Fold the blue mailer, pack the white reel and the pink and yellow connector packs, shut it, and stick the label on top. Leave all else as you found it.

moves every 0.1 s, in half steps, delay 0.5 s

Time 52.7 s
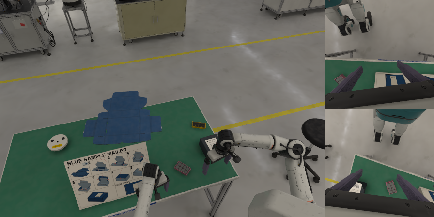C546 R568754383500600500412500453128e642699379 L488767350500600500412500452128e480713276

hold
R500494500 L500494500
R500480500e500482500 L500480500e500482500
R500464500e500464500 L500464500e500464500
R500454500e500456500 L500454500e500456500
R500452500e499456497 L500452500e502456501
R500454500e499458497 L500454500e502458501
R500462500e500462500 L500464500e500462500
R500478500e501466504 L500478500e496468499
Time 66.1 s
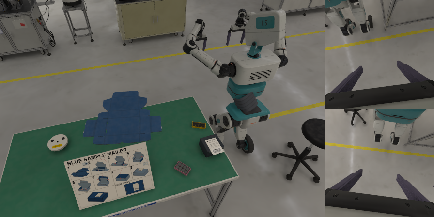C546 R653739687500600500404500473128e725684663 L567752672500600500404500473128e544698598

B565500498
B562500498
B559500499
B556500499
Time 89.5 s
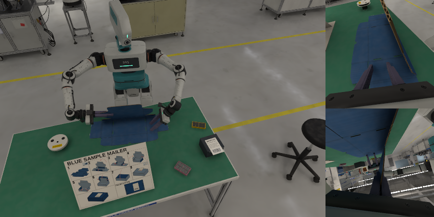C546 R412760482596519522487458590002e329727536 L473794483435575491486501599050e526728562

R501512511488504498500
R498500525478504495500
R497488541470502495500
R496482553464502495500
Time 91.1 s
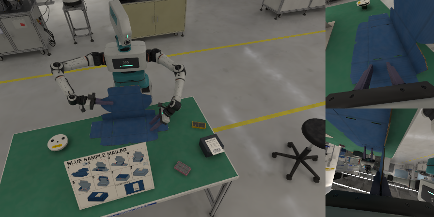C546 R408754506597520511488507599003e300720557 L473794483435575491487501599050e525728561

L533474588500500506500e571478581
L530476589501502504495
L524478590501502504500
L520486588502502507495
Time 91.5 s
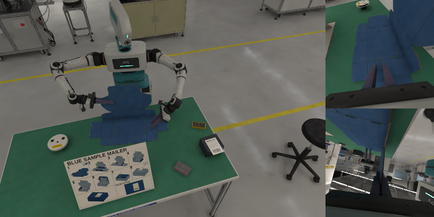C546 R408754507597520511488509599002e300720558 L475788485436576492487500599021e527724563

L503502576
L484520558501502503500
L460542525501502503500
L446554497
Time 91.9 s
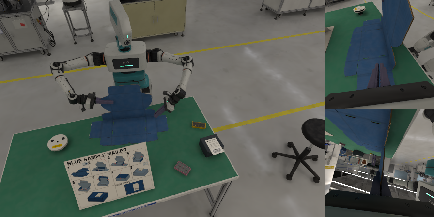C546 R408754507597520510488509599002e300720558 L481782502434575491487501599005e542719580

L461538490e490500474
L487514496
hold
hold
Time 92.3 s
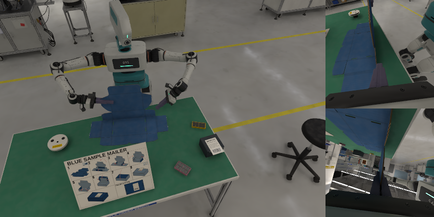C546 R408754507597520510488509599002e299720558 L482781519432572491488501599000e550722596

hold
hold
L501502496
hold
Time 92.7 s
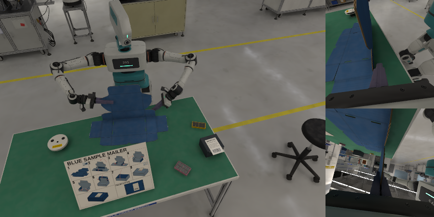C546 R408754507597520510488509599002e299720558 L474789519431572492488500599000e548722592

L499504496
hold
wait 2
L490502478500498500529
L480504458499498502540
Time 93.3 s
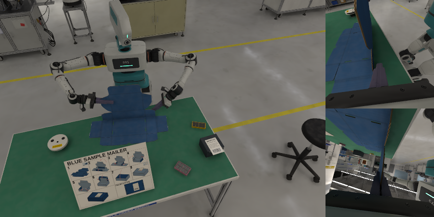C546 R408754507597520510488509599002e299720558 L475789519431572492488500599000e548723592

L473504454500500506540
L470504457499500510540
L455504464498498514529
L441502473498498518500
L432502482498500520500
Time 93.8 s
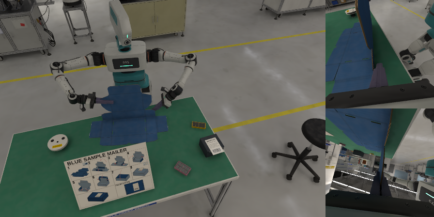C546 R408754507597520510488509599002e299720558 L474789517431572491488500599000e548723590

L433502487498500520476e485518476
L457502497e493510489
L486502506499500504460e503508503
L497502510499500502460e507502511
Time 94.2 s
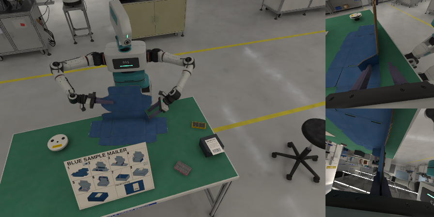C546 R408754507598520509490509599003e299720559 L466789508426566491488500599062e544725582

L499502508500500500464
L500502506
hold
hold
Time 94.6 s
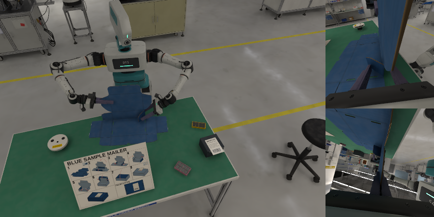C546 R408754507598520510488509599002e299720558 L454789506418557490487500599062e541729577

L501502498502500501478
hold
hold
hold
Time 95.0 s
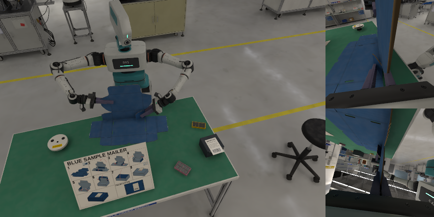C546 R408754507597520510488509599002e299720558 L453789508418556489487501599022e542729579

L500504500502504501520
L505504497
L513504494502504501540
L518504489504502501540
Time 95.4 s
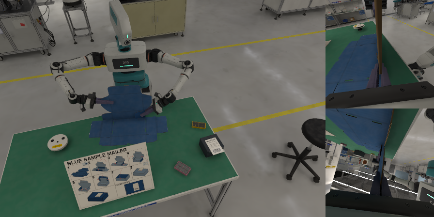C546 R408754506598520509489510599002e299720558 L453789508418556488486501599007e542729579

L525500489503502499540
L551502499502502486520
L581494509503502478512
L564454510497500495500
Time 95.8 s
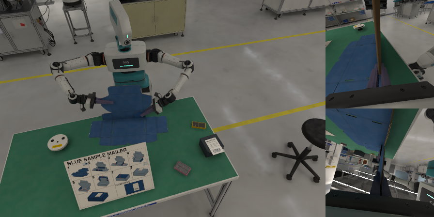C546 R408754506598520509489510599002e299720558 L454789508418556488486501599007e542729579

L526416510493502517491e521488538
L491406510490502526500e517494533
L466414508489502528480e510502520
L448434506490502526500e505506510
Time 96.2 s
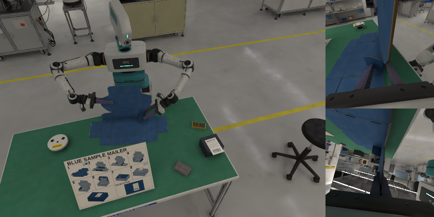C546 R408754507598520510488509599002e299720558 L461789507420560489487501599047e543729580

L437450501490502524493
L441466500494502519500
L454478498495500515500
L475488498
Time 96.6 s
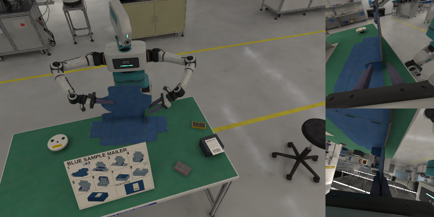C546 R408754507598520510488509599002e299720558 L468774510417554487488505599051e547725588

hold
hold
L501504496500500500466
hold
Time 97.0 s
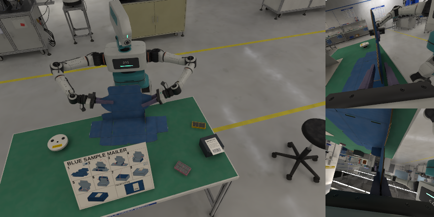C546 R408754507598520510488509599002e299720558 L456762511409538485488510599033e548727589

hold
hold
hold
hold
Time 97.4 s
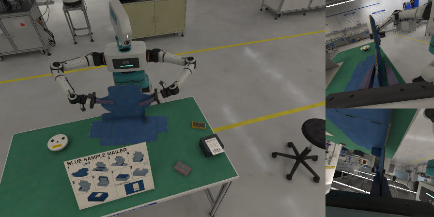C546 R408754507598520510488509599002e299720558 L453760511407534484487511599033e547728589

hold
hold
R501526498
R503514499 L501508496
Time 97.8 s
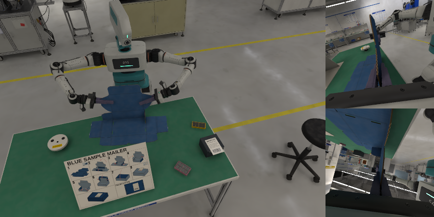C546 R408754507598520510488509599002e299720558 L453760511407534484487511599003e547728588

R506502500504498501533 L503516497
R506498500 L505522497
R502498501502500501534 L507530498
R480496498
R452494491503500499517
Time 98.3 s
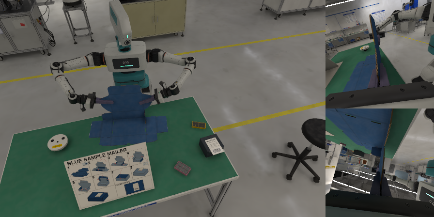C546 R408754507598520509488509599002e299720558 L453760511407534485488510599002e547728588

R430488488 L503532497
R418486488
R411488488501498503500
R413500489500498506481
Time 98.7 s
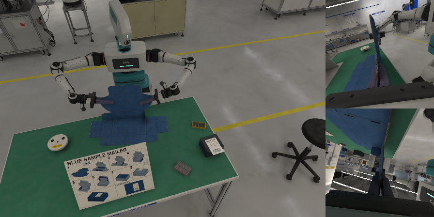C546 R408753507597520510488509599021e299720558 L453760511407533485488511599002e548728589

R439532493501500517500
R467564498502500528469
R487580502500500534500 L505532497503500499500
R497582503500500534478e501504498
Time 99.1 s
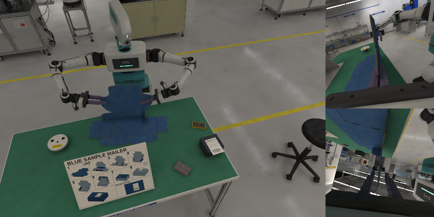C546 R394750506598520510489508599038e295721564 L453760511407533484487512599002e548729589

R506580500502502534500e505504491 L503532499
R515580499502502534500
R524580497500500534500e519494473
R528576497500500534500e522494469
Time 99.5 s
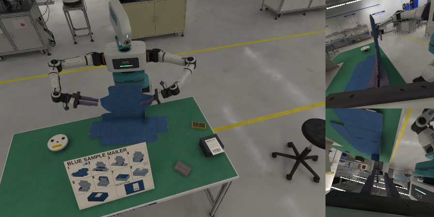C546 R380756505594531510488506599022e292721568 L453760511407533484487512599002e548729589

R526564498501502530500
R518548497499502523500
R509528497
R503512497501500504500
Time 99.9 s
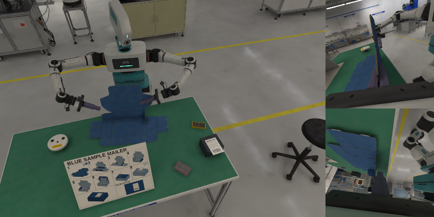C546 R381774506584554509487503599000e294721566 L453760511407533484488512599002e548729589

R501504498
hold
hold
hold
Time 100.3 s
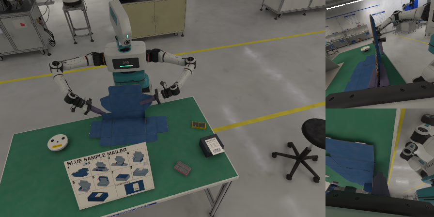C546 R386787506570571509487500599000e299719560 L454760511407533484488512599002e548729589

R501502496
R502504494
hold
hold
hold
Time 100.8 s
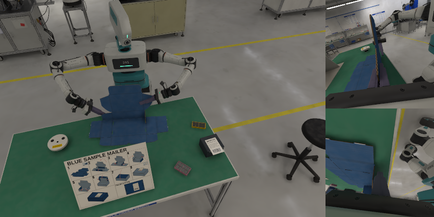C546 R386789506569572509487500599000e299719559 L453760511407533484488512599002e548729589

R512504481501500498529
R522504463501498498540
R530504459502498494540
R538504466502500488540
R557502480502500482540
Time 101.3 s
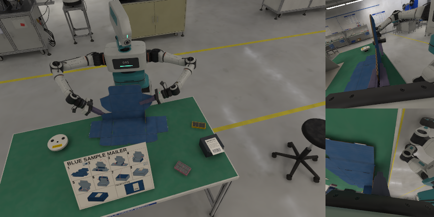C546 R386789505569572509487500599000e299719559 L453760511407533484487512599002e548729589

R573498490502500475540
R572502498504502476524
R565502502503502478482
R541502509502500486500
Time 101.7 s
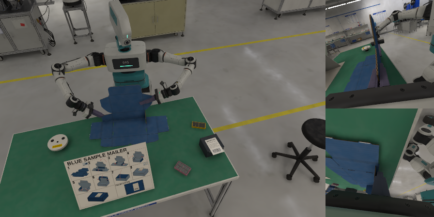C546 R390789499571570510486500599005e304720553 L454760510407534482486512598003e548729589

R513504511502500494460
R499502508501500498460
R497502510500500500468
hold
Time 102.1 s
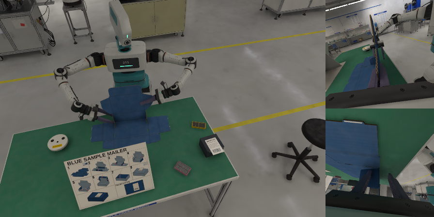C546 R405789497582557511487500599062e308726548 L454761511407532482485512598003e548729590

hold
hold
R501504498500500500493
R501504498500500500486
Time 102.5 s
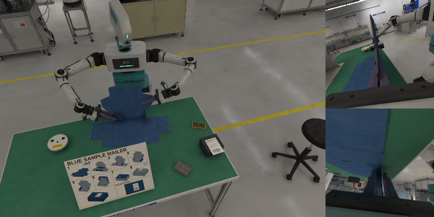C546 R408789500584553511487500599022e308729548 L454761511407532484487512598003e548729590

hold
hold
R499504504504496499500
hold
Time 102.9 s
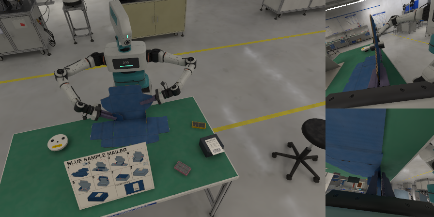C546 R408789500584553511487500599010e308729549 L454761511407532483487512598002e548729589

R496504501506496500521
R491504495
R487504489504496499540
R481504486504496499540
R459504483503498509540
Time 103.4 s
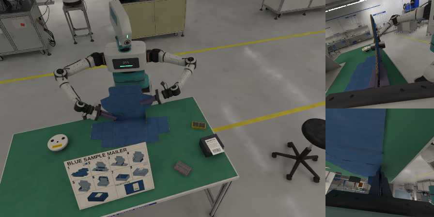C546 R408789500584553508489502599006e307729549 L454761510407532483486513598002e548729589

R433500485498498525534
R426484489497498535516
R446456491497500537500e503426511
R460440487496500539527 L499528497501502496500
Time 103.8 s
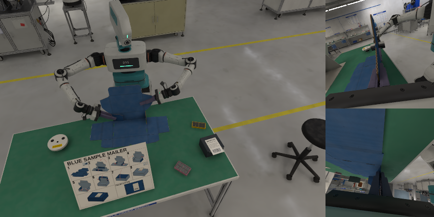C546 R407789499584553509488502599015e307729549 L454761510407532482486513598003e548729589

R456440480496500539500 L500528494499502496500
R455448469496500539532 L497526501491500495500
R467454460496498539500e548452480 L493524521481500494500
R487462456497498535512e560466471 L489520534473500493500
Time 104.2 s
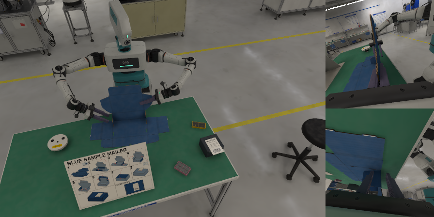C546 R393787496573568509487500599046e306723551 L454761511407532483486512598002e548729589

R506472456497500528500e567472467 L488516538471502493500
R513484466498500520500 L490512539471502493500
L491510541471502493500
R503500499 L492512539470500495500
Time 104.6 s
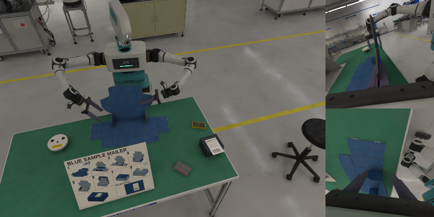C546 R384774491551586506487501599088e310708552 L454761511407532481486518597002e548729590

L492516537470502495500
L496518532472502495500
L498516527478502497500
L498512518486500498537
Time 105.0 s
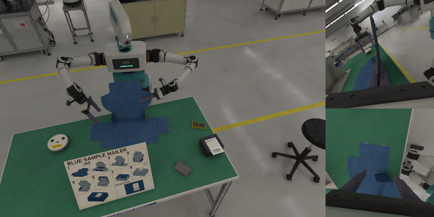C546 R384768483534594505487500599100e323701546 L452763519409531473487540591002e552731599

hold
hold
L500502500500502500500
hold
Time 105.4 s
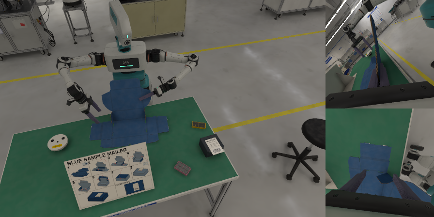C546 R385768483534594505487500599100e324701545 L450767527410528467489559580002e554734608

hold
L511498504
L530492512
L551484518500500500503
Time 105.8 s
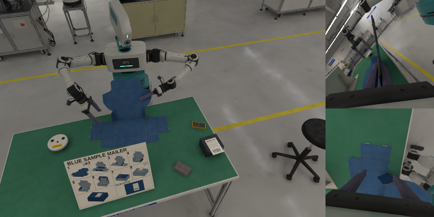C546 R385768483534594505487500599100e324701545 L450767528410527466490563577023e555735611

L567480526
L577478527500500500504
L579478528502500501500
L571476514509500499506
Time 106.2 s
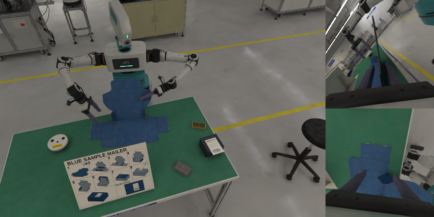C546 R384768483534594505487500599100e324701545 L452767529410527466490563577039e555735612

L559478494519498493500
L544482481524496491500
L529488480522496490500
L516494484513498494500
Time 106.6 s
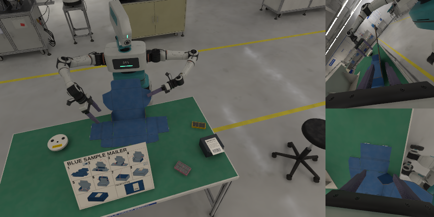C546 R385768484534594505487500599100e324701545 L467763535410527466490563577042e555733625

L507498492505498497500
hold
L499500502500500500500
hold
